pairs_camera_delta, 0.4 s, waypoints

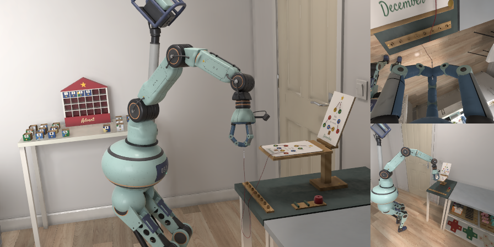R 228 91 1700, 1 100 -3, -59 -2 -81, 0, tips 0 -6 131, 6 3 132, -6 3 132. Base. Camera 1517, -7 -97 -24

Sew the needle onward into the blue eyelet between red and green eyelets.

position x=+16 y=-10 z=-2 rotation rx=-3.4 ry=+4.5 rz=-0.8 thumb thumb_x=+0 thumb_y=+6 thumb_z=-4 index index_x=-10 index_y=-6 index_z=-9 middle middle_x=+9 middle_y=-3 middle_z=-6 | base forward=+0 left=+0 turn_left=+0.0
